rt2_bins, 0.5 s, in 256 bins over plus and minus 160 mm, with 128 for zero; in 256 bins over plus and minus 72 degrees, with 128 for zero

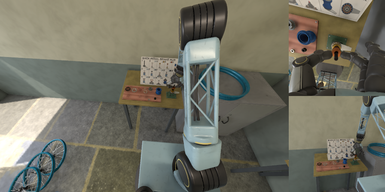R 713 -14 116, 13 2 -99, 15 -99 -1, 22, tips 0 -25 158, 30 94 176, 0 20 160, -30 97 176. Camera 15 210 867, 60 5 -79, 8 -100 0

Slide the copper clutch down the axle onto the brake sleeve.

0 128 128 114 128 128 128 243 128 128 128 128 128 128 128 128 128 128 128 128
